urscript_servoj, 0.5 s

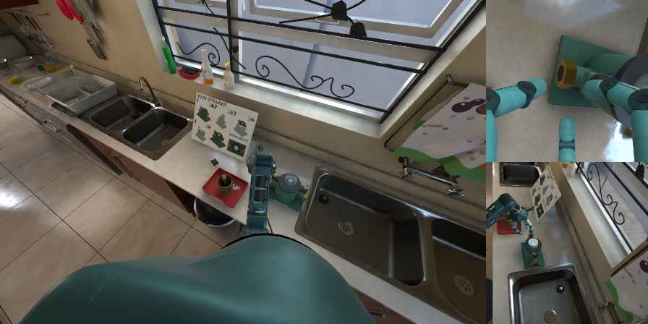R joints -16 18 105 12 -92 121, 532 97 124, 27 -32 -91, -36 -91 21, 47, tips 0 -33 153, 24 14 151, -29 17 153. Torso joints 812. Base. Camera 98 31 799, 55 24 -80, 40 -92 0
servoj([-0.2841, 0.3203, 1.8343, 0.2030, -1.5981, 2.1177])
rq_move(174)
set_thumb([0.000, -0.033, 0.153])
set_index([0.024, 0.014, 0.151])
set_middle([-0.029, 0.017, 0.153])
set_torso([0.812])
set_base([0.000, 0.000, 0.0000])

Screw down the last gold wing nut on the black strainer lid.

servoj([-0.2274, 0.3442, 1.7963, 0.2366, -1.5954, 2.0643])
rq_move(168)
set_index([0.030, 0.017, 0.153])
